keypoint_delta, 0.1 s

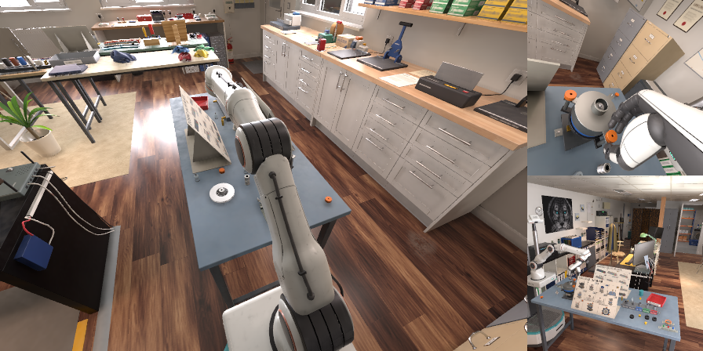R -23 521 683, 1 100 0, 90 -1 -43, 32, tips 21 40 176, 34 94 178, 9 93 177, -14 58 94, -31 56 84. Base. Head -22 45. Camera 689, 0 71 71, 100 0 0

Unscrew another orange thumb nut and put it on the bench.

R500500500506500497494500503t500503500i500496500m500496500r500500500l501500500 B500500500
